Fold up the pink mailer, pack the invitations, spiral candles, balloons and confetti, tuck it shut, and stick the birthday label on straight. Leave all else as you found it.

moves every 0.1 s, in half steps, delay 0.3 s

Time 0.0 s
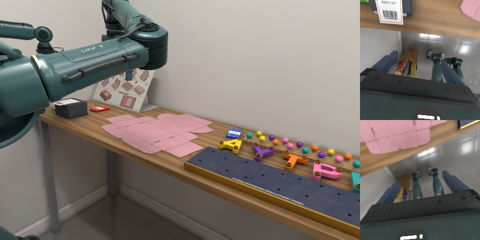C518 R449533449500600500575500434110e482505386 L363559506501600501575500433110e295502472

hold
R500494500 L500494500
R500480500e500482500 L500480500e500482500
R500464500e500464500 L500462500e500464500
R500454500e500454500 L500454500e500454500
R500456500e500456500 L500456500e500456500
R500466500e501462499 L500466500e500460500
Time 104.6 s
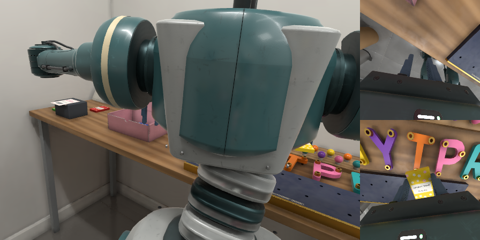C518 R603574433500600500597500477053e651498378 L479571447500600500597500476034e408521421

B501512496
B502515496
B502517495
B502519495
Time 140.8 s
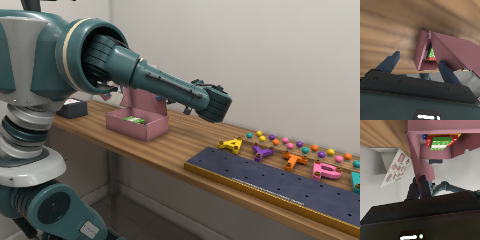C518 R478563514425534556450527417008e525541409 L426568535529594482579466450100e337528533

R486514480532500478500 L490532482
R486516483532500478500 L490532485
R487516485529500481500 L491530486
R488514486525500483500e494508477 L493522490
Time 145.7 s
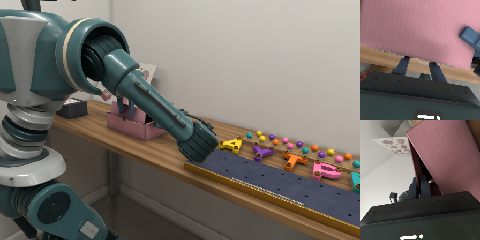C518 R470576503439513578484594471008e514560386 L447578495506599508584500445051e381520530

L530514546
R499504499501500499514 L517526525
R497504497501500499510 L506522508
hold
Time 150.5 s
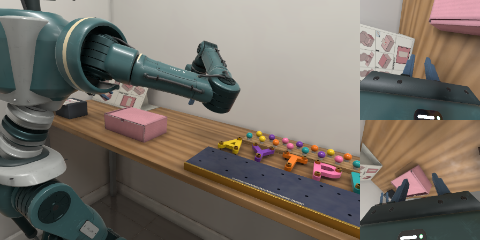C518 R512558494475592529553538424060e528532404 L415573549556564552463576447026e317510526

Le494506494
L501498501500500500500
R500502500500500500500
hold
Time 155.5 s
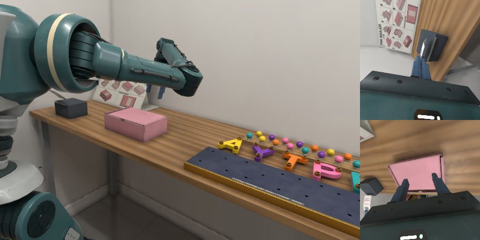C518 R473560512478597514581526447060e506530436 L347564529548545575475589462000e260514452

L608496471506500497500
L620494468508500497500
L620494468507502496500
R499500501 L618496470506502494500e603524580
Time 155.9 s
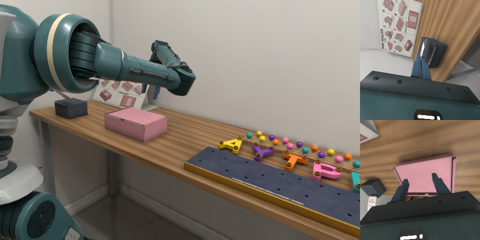C518 R467563520478597514581526447060e501531443 L358564526549543576477590463000e265516460

L618496470507500496500e614524574
L620496468507500496500e623528563
L620496468507500496500e624530550
L618494470507500496500e628526537
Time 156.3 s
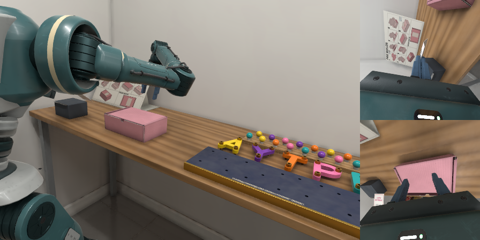C518 R467563520479597514581526447060e501532443 L383562520550538578479592468000e283520478

L617494468506502497500
L618494467507502496500
L618496467507500496500
L620496468506500494500e623520491
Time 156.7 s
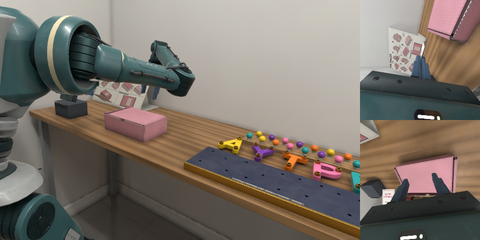C518 R467563520479597514581526447060e501532443 L408562514551533579482595473000e310526490

L617498468504502496500e621512481
L615504467e613512473
L607514470e604518464
L572540480e570526468
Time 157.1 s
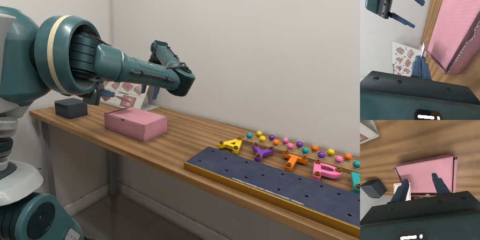C518 R467563520479597514581526447060e501532443 L434561507552527581485596477000e336532490

L532566492
L507566498
L500552500
L499540499
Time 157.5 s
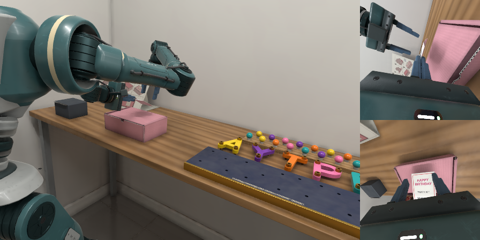C518 R467563520478597514581526447060e501532443 L455564501553526581486597478000e357536484

L500532500
L500518500
hold
hold
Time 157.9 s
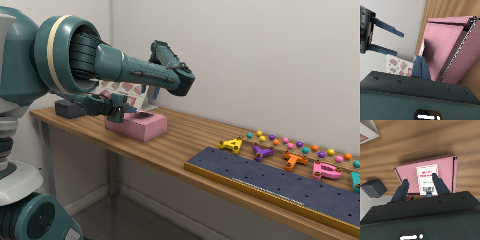C518 R467563520478597514581526447060e501532443 L456576501553526581486597478000e358542481

R499514499497500494476 L491500494
R496530496493500487500 L487500490500498500500
R491542492486500480500 L490500493
R493550490484500476500
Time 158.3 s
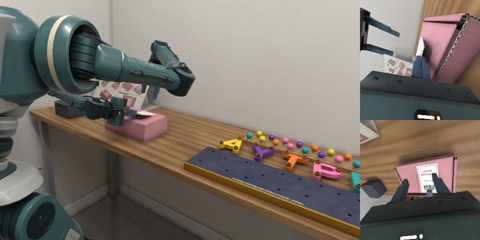C518 R467563520478597514581526447060e501532443 L456578501553526580486597478000e358543480

R494556492485500478500
R496558493487500482500 L500500500
R497550494491500489500
R499542499
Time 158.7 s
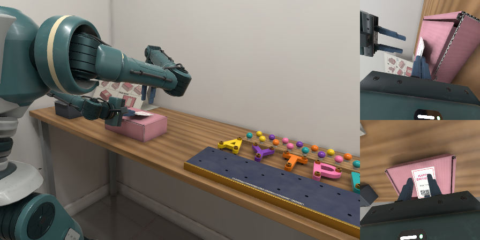C518 R465571519491599506583511446036e497533447 L454578500553526581486597478000e357544481

R501536499
R500530500
R500518500
L500500500500500500514
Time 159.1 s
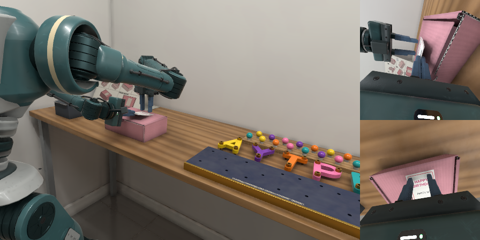C518 R465581518500600500584500445036e494536449 L454578500553526581486597478000e357544481

L499500499500500500512
L500500500
hold
L500502500
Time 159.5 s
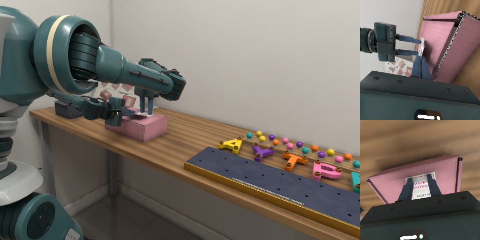C518 R465583517500600501584500445036e494537448 L454578500553526581486597478005e358544481

L487496482e496496504
L468492467499500501500e486494509
L442490485492500506500e455486523
L422492517482500513540e427476535
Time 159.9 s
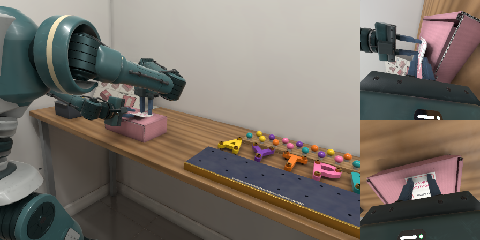C518 R465583517500600501584500445036e494537448 L454578499553526581486597478012e357544481

L414494545475500517540e410464538
L416496558471500519540e406456534
L421494568469500520540e409446528
R499514499 L429494573469500520540
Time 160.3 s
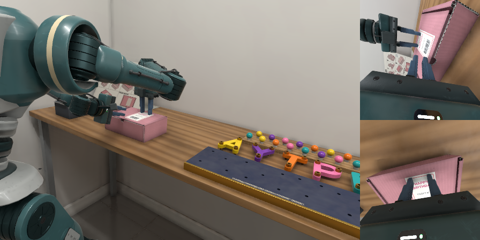C518 R465583517500600501584500445036e494537448 L443576496552533579482594473015e349541485

R496498493 L443492582469500520538
R490482485 L455490587468500522500
R481484473 L460486590469500520500
R477500466e514502483 L462484586471500519500
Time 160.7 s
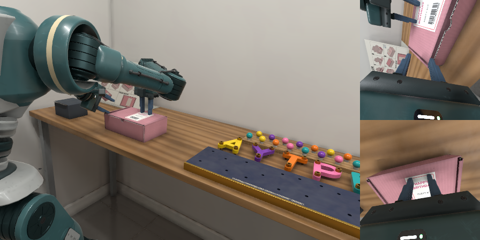C518 R465583517500600501584500445036e494537448 L426574509545556570469583454051e330530491

R484522476e510504487 L467488568475500515500
R496528493 L477492550480500512500
R501520499 L486498526
R501514499 L496500510497500503500
